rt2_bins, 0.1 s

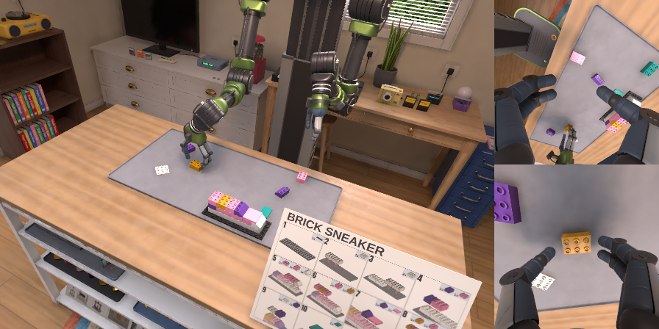R 548 -203 907, 0 2 -100, 7 100 2, 64, tips 0 -41 146, 12 40 146, -12 39 146. L 397 185 1081, -2 -1 -100, 92 40 -2, 56, tips 0 37 135, 12 -36 136, -12 -36 135. Base. Camera 1368 353 1662, -73 -30 -61, -44 90 8

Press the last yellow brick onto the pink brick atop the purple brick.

0 128 128 125 128 128 128 136 128 128 128 128 128 128 128 128 128 128 128 128 128 128 128 142 128 128 128 128 128 128 128 128 128 128 128 128
